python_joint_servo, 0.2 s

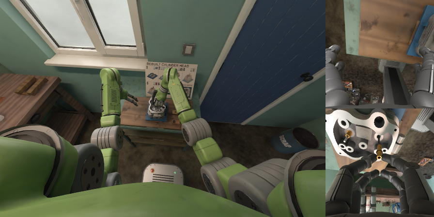R joints -23 12 59 34 158 126 -34, 519 96 183, -12 36 -92, -95 -31 1, 6, tips 18 -11 147, 18 11 146, -18 9 146, -18 -8 146. L joints 14 -15 87 34 132 131 -143, 508 309 181, 3 1 -100, 16 -99 -1, 126, tips 19 83 142, 18 -82 142, -18 -82 142, -18 82 142. Torso joints 827. Base. Head 5 58. Camera 103 8 810, 53 5 -85, 9 -100 0
right.servo_j([-0.407, 0.203, 1.023, 0.593, 2.760, 2.208, -0.598])
right.gripper.move(0.006)
right.move_thumb(0.018, -0.011, 0.147)
right.move_index(0.018, 0.011, 0.146)
right.move_middle(-0.018, 0.009, 0.146)
right.move_ring(-0.018, -0.008, 0.146)
left.servo_j([0.251, -0.262, 1.516, 0.600, 2.303, 2.290, -2.501])
left.gripper.move(0.126)
left.move_thumb(0.019, 0.083, 0.142)
left.move_index(0.018, -0.082, 0.142)
left.move_middle(-0.018, -0.082, 0.142)
left.move_ring(-0.018, 0.082, 0.142)
torso.move(0.827)
base.move(0.000, 0.000, 0.000)
head.move(0.089, 1.012)

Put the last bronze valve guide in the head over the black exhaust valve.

right.servo_j([-0.407, 0.202, 0.991, 0.600, 2.782, 2.169, -0.585])
right.gripper.move(0.000)
right.move_thumb(0.018, -0.008, 0.146)
right.move_index(0.018, 0.007, 0.145)
right.move_middle(-0.018, 0.007, 0.145)
right.move_ring(-0.018, -0.007, 0.145)
left.move_thumb(0.018, 0.082, 0.142)
left.move_middle(-0.018, -0.083, 0.141)
left.move_ring(-0.018, 0.083, 0.142)
head.move(0.090, 1.012)
